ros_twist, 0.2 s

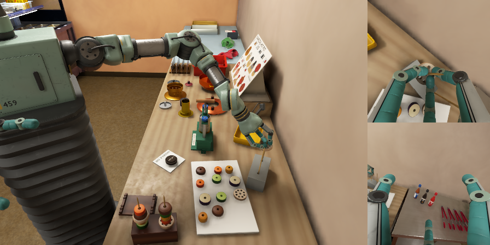R 499 -7 506, 63 77 -7, 76 -63 -14, 142, tips 0 -82 147, 71 41 147, -71 41 147. L 405 747 159, 44 49 -75, 65 40 64, 10, tips 0 16 147, 13 -3 145, -9 -2 143. Base. Camera 886 129 764, -73 38 -57, 48 88 -2

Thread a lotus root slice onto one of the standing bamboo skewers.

right_twist: {linear: {x: 0.000, y: 0.000, z: 0.000}, angular: {x: 0.00, y: 0.00, z: 0.00}}
right_gripper: {position: 0.142}
right_thumb: {thumb_x: 0.000, thumb_y: 0.000, thumb_z: 0.000}
right_index: {index_x: 0.000, index_y: 0.000, index_z: 0.000}
right_middle: {middle_x: 0.000, middle_y: 0.000, middle_z: 0.000}
left_twist: {linear: {x: 0.000, y: 0.000, z: 0.000}, angular: {x: 0.00, y: 0.00, z: 0.00}}
left_gripper: {position: 0.020}
left_thumb: {thumb_x: 0.000, thumb_y: 0.000, thumb_z: 0.000}
left_index: {index_x: 0.006, index_y: -0.003, index_z: 0.006}
left_middle: {middle_x: -0.002, middle_y: -0.009, middle_z: 0.003}
cmd_vel: {linear: {x: 0.000, y: 0.000}, angular: {z: 0.00}}
